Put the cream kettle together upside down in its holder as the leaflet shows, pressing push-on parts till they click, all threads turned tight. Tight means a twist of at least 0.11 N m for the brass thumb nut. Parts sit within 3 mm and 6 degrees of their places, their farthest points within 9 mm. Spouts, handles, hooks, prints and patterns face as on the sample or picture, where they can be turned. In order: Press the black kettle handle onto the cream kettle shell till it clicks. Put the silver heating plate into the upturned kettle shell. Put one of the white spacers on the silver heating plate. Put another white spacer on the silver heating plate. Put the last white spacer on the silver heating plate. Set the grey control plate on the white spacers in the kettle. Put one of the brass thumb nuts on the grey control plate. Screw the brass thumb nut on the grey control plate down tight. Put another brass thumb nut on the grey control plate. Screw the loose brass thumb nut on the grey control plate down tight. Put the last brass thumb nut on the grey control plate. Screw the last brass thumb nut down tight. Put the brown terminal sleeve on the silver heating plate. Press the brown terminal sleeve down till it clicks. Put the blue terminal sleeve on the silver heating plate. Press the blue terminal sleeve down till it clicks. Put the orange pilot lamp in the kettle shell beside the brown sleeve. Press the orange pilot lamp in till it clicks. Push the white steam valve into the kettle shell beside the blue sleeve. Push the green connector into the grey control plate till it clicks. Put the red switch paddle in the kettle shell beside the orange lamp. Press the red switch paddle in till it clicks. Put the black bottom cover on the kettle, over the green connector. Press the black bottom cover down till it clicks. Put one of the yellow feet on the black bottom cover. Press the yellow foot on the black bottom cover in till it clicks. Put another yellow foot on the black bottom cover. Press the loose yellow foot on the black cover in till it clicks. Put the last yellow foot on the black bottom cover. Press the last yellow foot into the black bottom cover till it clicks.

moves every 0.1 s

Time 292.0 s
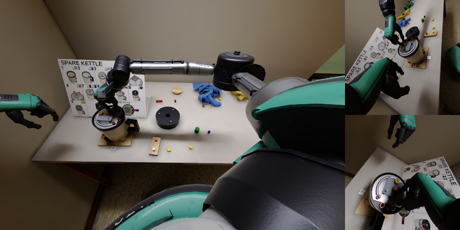C550 R435598338500600500402499521005t513531624i517557626m507545570r490542561l479541556e544548332 L386592314500600500426500433022t515479624i515427625m506457574r490460566l479461560e384552219 E468548

Rt505496500i498505500
Rt503496500i499505500
Rt497498500i503503500
Rt491501500i509500500
Rt487504500i512497500
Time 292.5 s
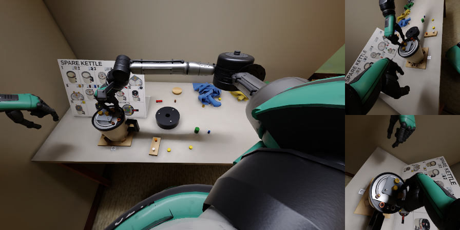C550 R435598338500600500402500521011t511528625i522561626m507545570r490542561l479541556e544548332 L386592314499600500426500433022t515479624i515427625m506457574r490460566l479461560e384552219 E468548

Rt489506500i511495500
Rt496508500i504493500
Rt504511499i497491498
Rt508513498i493488497
Rt511509499
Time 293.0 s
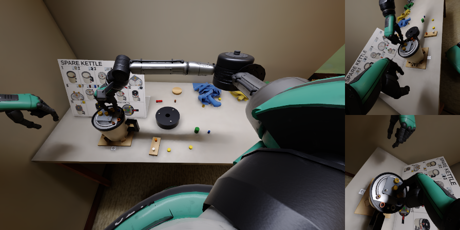C550 R435598338500600500402500521000t506536625i526554626m507545570r490542561l479541556e544547332 L386592314499600500426500433022t515479624i515427625m506457574r490460566l479461560e384552220 E468548

Rt509507499i496492497
Rt509507498i496492496
Rt508508497i495492496
Rt509508497
Rt509509497i496492497
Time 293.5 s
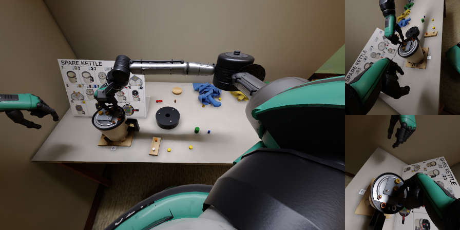C550 R435598338500600500402500521002t511533625i522554626m507545570r490542561l479541556e544548332 L386592314499600500426500433022t515479624i515427625m506457574r490460566l479461560e384552220 E468548

Rt509510497i496492497
Ri496492497
Rt504509497
Rt499495501i497507502
Rt499490501i498511502
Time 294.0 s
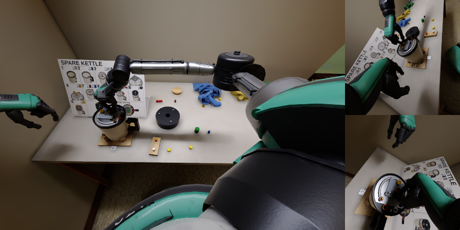C550 R435598338499600500402499521000t519536624i517552625m507545570r490542561l479541556e544548332 L386592314499600500426500433022t515479624i515427625m506457574r490460566l479461560e384552220 E468548

Rt499489501i498512502
Rt497493501i501509501
Rt492498500i507504500
Rt487502500i511498500
Rt487506500i511495500
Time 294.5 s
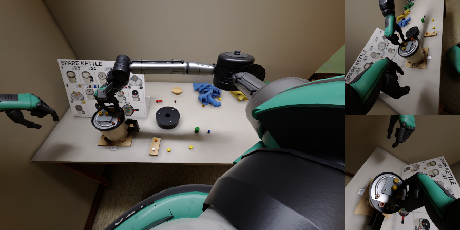C550 R435598338500600500402500521009t508529624i525561626m507545570r490542561l479541556e544548332 L386592314499600500426500433022t515479624i515427625m506457574r490460566l479461560e384552219 E468548

R500500499t493507500i506494500
Rt501509500i500492499
Rt507512498i495489497
Rt510512498i494488497
Rt511509499i495491497
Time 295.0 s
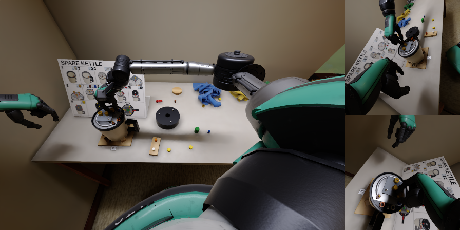C550 R435598338500600500402500521000t507536625i527554626m507545570r490542561l479541556e544547332 L386592314499600500426500433022t515479624i515427625m506457574r490460566l479461560e384552219 E468548

Ri495492497
Rt509507498i495492496
Rt508508497i495492496
Rt508509496i495492496
Rt509509496
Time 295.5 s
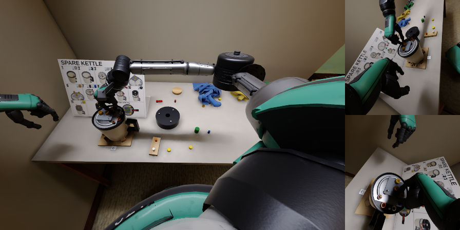C550 R435598338500600500402499521002t511533625i521554625m507545570r490542561l479541556e544548332 L386592314499600500426500433022t515479624i515427625m506457574r490460566l479461560e384552220 E468548

Rt509510497i496492497
Rt506510497
hold
Rt498501499i499500499
Rt498493501i498507501
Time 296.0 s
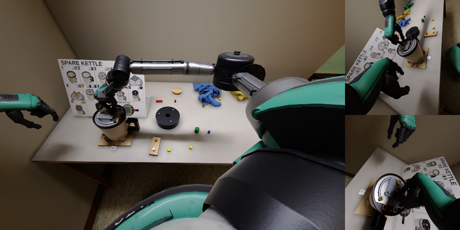C550 R435598338500600500402500521000t519538623i517551624m507545570r490542561l479541556e544548333 L386592314499600500426500433022t515479624i515427625m506457574r490460566l479461560e384552220 E468548

Rt499488501i498512502
hold
Rt499493501
Ri500505501
Rt498499500
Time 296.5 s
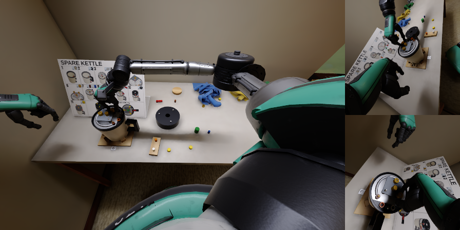C550 R435598338500600500402499521012t517527624i516562626m507545570r490542561l479541556e544548332 L386592314499600500426500433022t515479624i515427625m506457574r490460566l479461560e384552219 E468548

Rt500501500i500501500
Rt499501500i499502500m500500502r500499501l500500501
Rt498502500i499503500m500499504r500500502l500498503
hold
Rt498504500i500495500m500499503r500499504l500499503
Rt499504500i500495500
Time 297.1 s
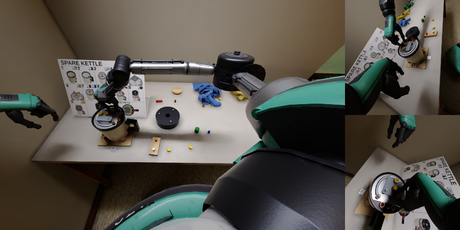C550 R435598338500600500402499521008t515530624i515562626m507544574r490541565l479539559e544548332 L386592314499600500426500433022t515479624i515427625m506457574r490460566l479461560e384552219 E468548

Rt500504500i501494500
Rt500501500i500497499
Rt501505499i501493498m500500499r500500499l500500499
Rt501510497i501490496m500500497r500500497l501500497
hold
Rt501511497i502490497m500500497r500500497l501501497
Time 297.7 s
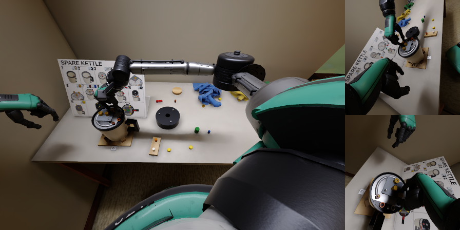C550 R435598338500600500402500521005t515531624i516559625m507544572r490540564l479539557e544548332 L386592314499600500426500433022t515479624i515427625m506457574r490460566l479461560e384552219 E468548

Rm500500497r500500497l501501497
Rm500500497
Rm500500497r500500497l500500498
hold
Rm500500497r500500497l500500498
hold
